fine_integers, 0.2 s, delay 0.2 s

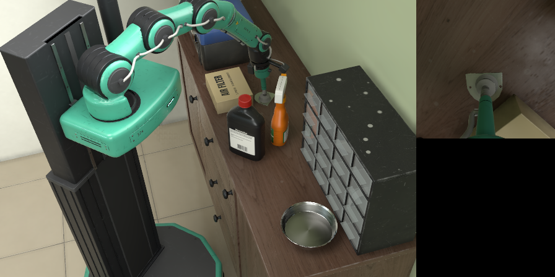R 208 567 -9, 4 11 -99, 1 -99 -11, 40. Camera 833 -687 1185, -42 58 -70, 85 51 -8
20779,56705,-864,-30316,-171,-564,4000

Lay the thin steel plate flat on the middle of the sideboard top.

20791,56297,738,-30233,-235,-581,4000
